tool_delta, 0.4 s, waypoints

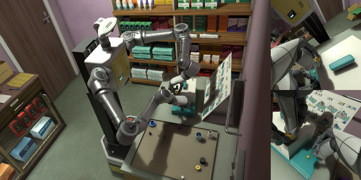R 130 1106 1057, 10 95 28, 100 -10 -2, 5, tips 17 40 134, 25 61 135, 7 61 135, -11 44 72. L 103 1041 1142, -1 100 -2, 98 0 -20, 17, tips 16 -35 134, 25 -67 135, 7 -69 135, -11 -44 63. Base. Camera 1168, -12 65 75, 98 18 0

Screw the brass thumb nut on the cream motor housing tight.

R495497513502501501508t500500500i500500500m500515507r500500500 L499499501501501559499t500500500i500500499m500500500r500500501 B500500500
